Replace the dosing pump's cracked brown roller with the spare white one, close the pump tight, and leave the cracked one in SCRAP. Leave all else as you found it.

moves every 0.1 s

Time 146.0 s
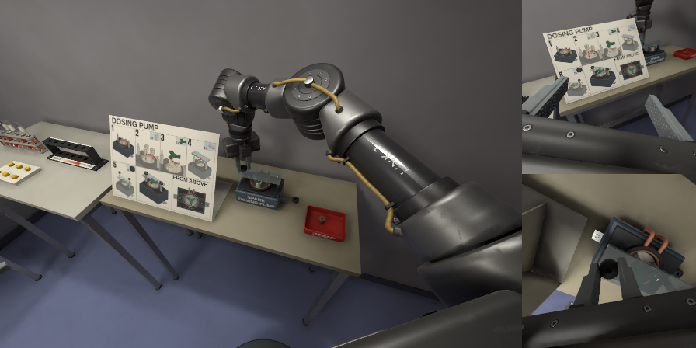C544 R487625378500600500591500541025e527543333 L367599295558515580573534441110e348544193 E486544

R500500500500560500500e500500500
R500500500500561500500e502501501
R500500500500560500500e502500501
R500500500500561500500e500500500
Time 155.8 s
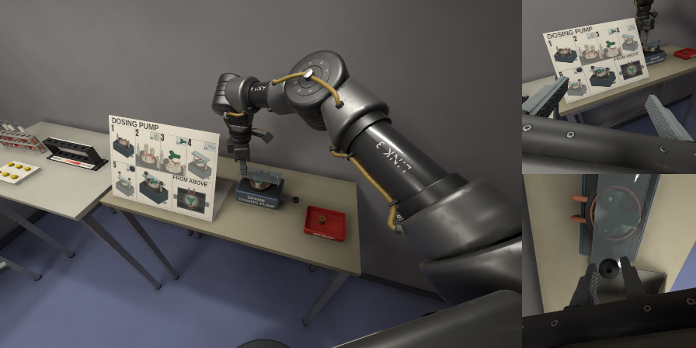C544 R486625378500600500511500401032e528538333 L367599295558515580573534441110e348544193 E486544

R501500500500439500500e500500500
R501500500500439500500e500500500
R500499500500440500500e500500500
R500500500500440500500e500501500
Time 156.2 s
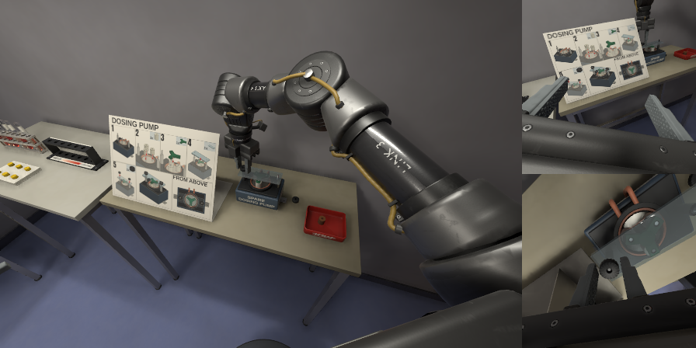C544 R487625378500600500585500447032e528538333 L367599295558515580573534441110e348544193 E486544

R500500500500439500500e500501500
R500500500500439500500e500501500
R500500500500439500500e500500500
R500500500500440500500e500500500
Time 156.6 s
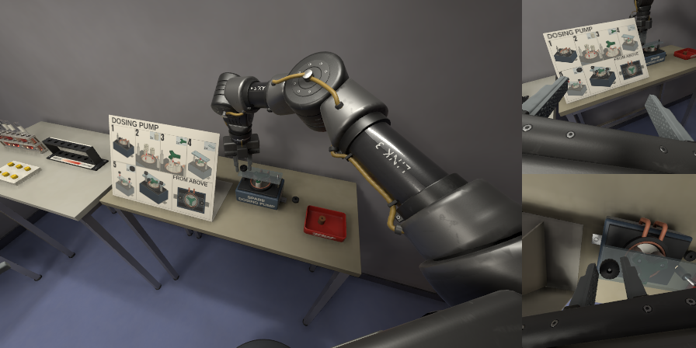C544 R486625378500600500597500526032e528539333 L367599295558515580573534441110e348544193 E486544

R500500500500440500500e501499500
R500500500500440500500e501499500
R500500500500440500500e501499500
R501499500500451500500
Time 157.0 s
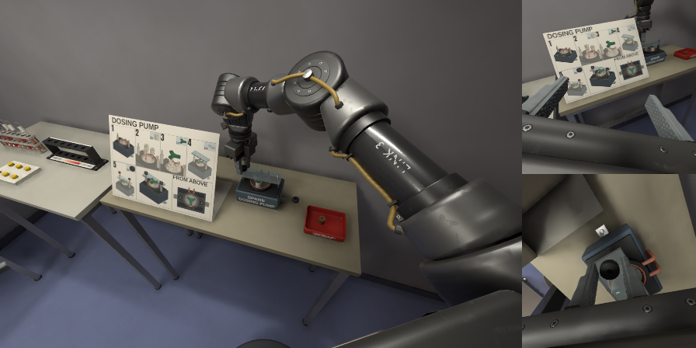C544 R486625378500600500557500582032e528538333 L367599295558515580573534441110e348544193 E486544

R501499500500472500500
hold
hold
R500501500500501500481
